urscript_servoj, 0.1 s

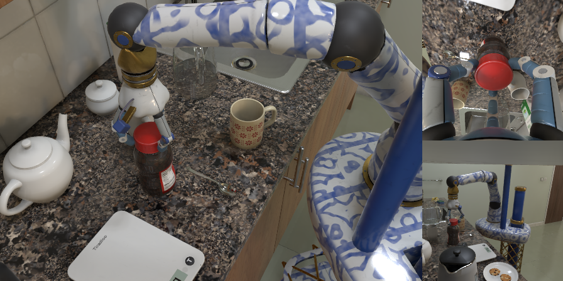R joints -98 37 -41 71 24 80 33, 204 514 158, 0 0 -100, 90 44 0, 57, tips 0 -35 145, 33 19 146, -32 20 146. Torso joints 531. Camera -405 550 796, 65 -17 -74, -28 -96 -2
servoj([-1.7119, 0.6517, -0.7097, 1.2358, 0.4108, 1.3935, 0.5815])
rq_move(152)
set_thumb([0.000, -0.035, 0.145])
set_index([0.033, 0.019, 0.146])
set_middle([-0.032, 0.020, 0.146])
set_torso([0.531])

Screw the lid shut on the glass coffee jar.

servoj([-1.7444, 0.6932, -0.7811, 1.2367, 0.4699, 1.4003, 0.9400])
rq_move(179)
set_thumb([0.000, -0.005, 0.132])
set_index([-0.008, -0.001, 0.124])
set_middle([0.007, -0.001, 0.126])
